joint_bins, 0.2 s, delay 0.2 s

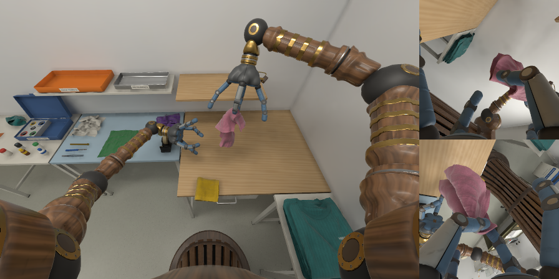R joints 37 93 -85 91 124 -102 -102, 602 -113 1289, -50 18 -85, -81 26 53, 0, tips 0 -10 174, 115 0 177, -6 9 173, -115 0 177. L joints 47 45 -82 68 -46 84 -8, 643 61 1042, -27 -96 -5, 96 -27 -3, 47, tips 0 33 179, 146 0 157, 0 -34 179, -146 0 157. Torso joints 493. Base. Head 0 52. Camera 114 0 1730, 61 0 -79, 0 -100 0

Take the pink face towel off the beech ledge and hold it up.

128 131 126 132 129 128 123 0 128 128 128 128 128 128 128 128 128 128 128 128 117 130 131 118 134 136 125 61 128 128 128 128 128 128 128 128 128 128 128 128 126 128 128 128 128 128
